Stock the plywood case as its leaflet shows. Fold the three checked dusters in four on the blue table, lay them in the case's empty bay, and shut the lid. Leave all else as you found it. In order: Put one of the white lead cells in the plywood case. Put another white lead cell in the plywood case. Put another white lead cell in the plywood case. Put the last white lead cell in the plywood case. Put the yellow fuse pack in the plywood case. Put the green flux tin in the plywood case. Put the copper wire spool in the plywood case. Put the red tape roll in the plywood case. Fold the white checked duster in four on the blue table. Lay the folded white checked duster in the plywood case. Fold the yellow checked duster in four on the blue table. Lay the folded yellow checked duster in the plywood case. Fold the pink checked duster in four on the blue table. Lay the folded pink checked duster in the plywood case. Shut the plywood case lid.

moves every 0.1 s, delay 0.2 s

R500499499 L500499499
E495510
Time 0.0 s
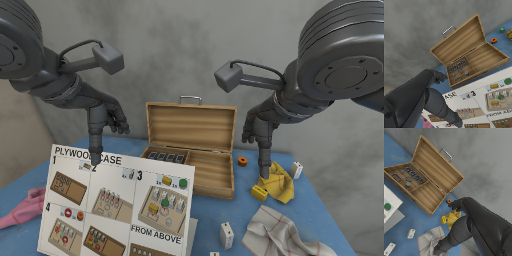C527 R533546317500600500505500600096t515488623i521606624m504606625r487607622l472604602e605525275 L456541321500600500495500400096t515512623i521394624m504394625r487393622l472396602e387525272 E503517

E484535
E469568
E458593
E455599
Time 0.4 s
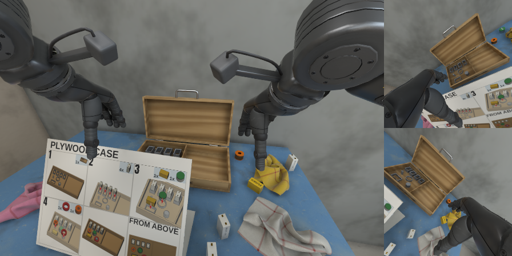C531 R530545319500600500502500600096t515488623i521606624m504606625r487607622l472604602e603523279 L453540320500600500498500400096t515512623i521394624m504394625r487393622l472396602e385524269 E501520

E462582
hold
R501499499
hold
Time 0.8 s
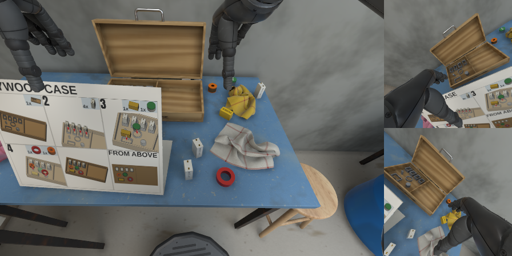C552 R514537327500600500485500599096t515488623i521606624m504606625r487607622l472604602e592516300 L438532316500600500515500401096t515512623i521394624m504394625r487393622l472396602e380516254 E491542

hold
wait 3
E505499
E524497
E555493
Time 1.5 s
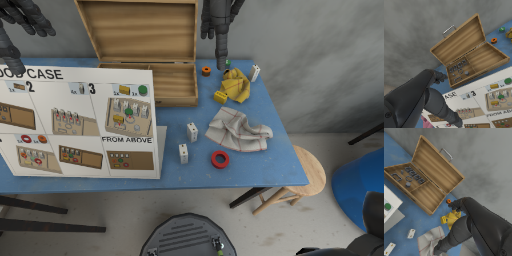C555 R512536328500600500483500599096t515488623i521606624m504606625r487607622l472604602e591515303 L436531315500600500517500401096t515512623i521394624m504394625r487393622l472396602e379515252 E490545

E591489
E621485
E638482
E641482
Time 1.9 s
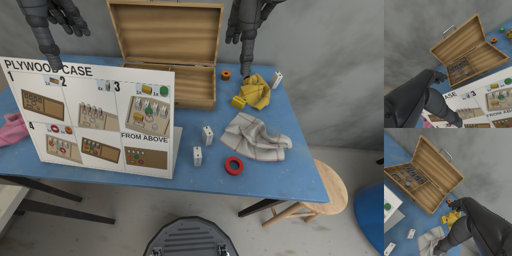C554 R528537325500600500500500600096t515488623i521606624m504606625r487607622l472604602e602516286 L451532324500600500500500400096t515512623i521394624m504394625r487393622l472396602e384516272 E500544

E628483
E602487
E564492
hold
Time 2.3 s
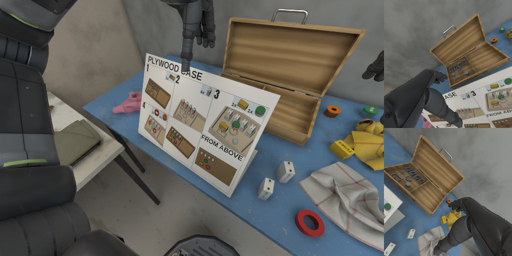C548 R574538294500600500553500585096t515488623i521606624m504606625r487607622l472604602e616517223 L508534335500600500447500415096t515512623i521394624m504394625r487393622l472396602e424517326 E532540

hold
hold
hold
hold
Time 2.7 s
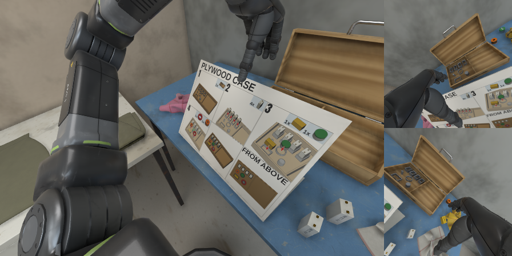C545 R586539277500600500570500572096t515488623i521606624m504606625r487607622l472604602e612518198 L531535330500600500430500428096t515512623i521394624m504394625r487393622l472396602e446519339 E545538

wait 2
R499495498 L499495498
R498489498e499495501 L499489497e505499502
R498481497501500499500e497489501 L498481497501500499500e507496502
R498475498e496484500 L498475497e507491501
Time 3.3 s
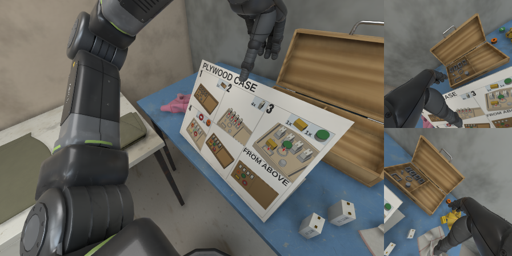C545 R586539276500600500570500571096t515488623i521606624m504606625r487607622l472604602e612518198 L531534330500600500430500429096t515512623i521394624m504394625r487393622l472396602e447518340 E545538

R499473498e495481500 L498472498e508487499
R499471499e494479499 L500471499e508483498
R500475499e495479498 L501475499e505484497
R500480499e496482498 L500480499e503486498
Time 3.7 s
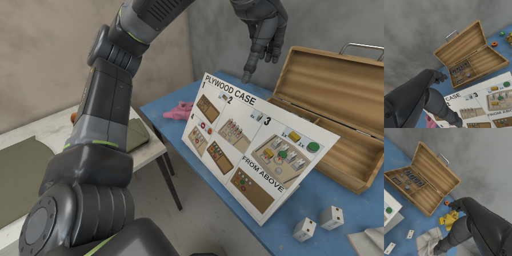C543 R590538279501600501570499571096t515488623i521606624m504606625r487607622l472604602e614522201 L535533333501600500430501429096t515512623i521394624m504394625r487393622l472396602e454525344 E545538

R500480499e496481498 L500480499e502484498
R500478499e496479497 L500478499e501482497
R500477499e496478497 L499477499e502481497
R500477499e496479498 L499477499e502482497
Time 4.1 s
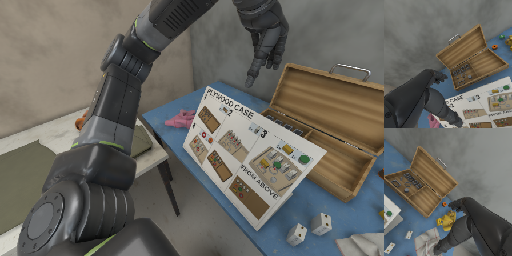C542 R593540283501600500570499571096t515488623i521606624m504606625r487607622l472604602e615524204 L539535337501600500430500429096t515512623i521394624m504394625r487393622l472396602e459528347 E545538

R500477500e496479499 L500477500e503483497
R500479500e497481499 L500479500e503484498
R500478499e497479498 L500478500e503483498
R500476499e497477498 L500476499e504482498
